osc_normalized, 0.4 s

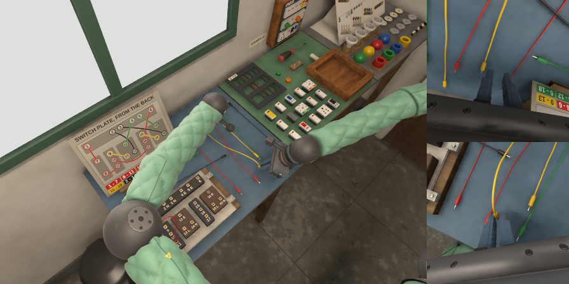R 626 -219 58, 42 29 -86, 56 -83 0, 7. L 887 -156 61, 24 4 -97, -15 99 0, 17. Base. Camera 394 245 1028, 38 -35 -86, -66 -75 2

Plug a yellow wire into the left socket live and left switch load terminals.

[-0.030, 0.013, -0.069, 0.209, -0.248, 0.292, 0.99, 0.063, -0.162, -0.018, 0.019, -0.146, -0.100, 0.68, 0.000, 0.000, 0.000]
